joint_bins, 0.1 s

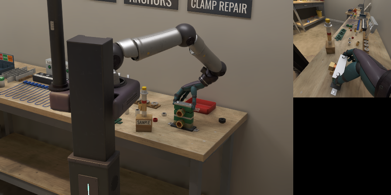R joints 41 82 20 49 6 89 -101, 490 -200 120, -49 10 -87, 21 98 0, 86, tips 14 -1 126, 22 100 125, 3 100 125, -12 94 121, -27 94 107. Torso joints 843. Base. Camera -1503 -717 969, 88 31 -37, 34 -94 0

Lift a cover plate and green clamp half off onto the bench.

128 128 128 128 128 128 128 190 128 128 128 128 128 128 128 128 128 128 128 128 128 128 128 128 128 128 128
